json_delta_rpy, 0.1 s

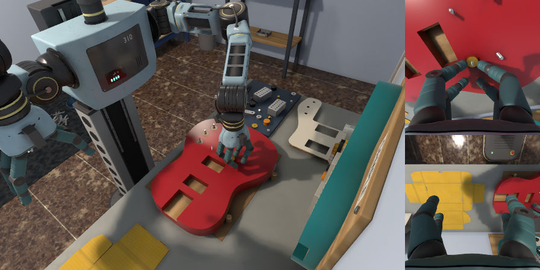R 354 -361 321, 0 0 -100, 0 100 0, 112, tips 19 -66 131, 19 66 131, -19 66 131, -19 -66 131. L 515 25 66, 8 -3 -100, 35 94 0, 15, tips 18 15 131, 19 -16 131, -19 -15 131, -19 15 131. Base. Camera 777 -415 684, -47 53 -71, 80 60 -7

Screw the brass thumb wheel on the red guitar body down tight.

{"left": {"position": {"x": 0.0, "y": -0.1, "z": -0.8}, "grip": 0.11, "thumb": {"thumb_x": 0.0, "thumb_y": -2.5, "thumb_z": 0.0}, "index": {"index_x": 0.0, "index_y": 2.4, "index_z": 0.0}, "middle": {"middle_x": 0.0, "middle_y": 2.7, "middle_z": 0.0}, "ring": {"ring_x": 0.0, "ring_y": -2.6, "ring_z": 0.0}}}
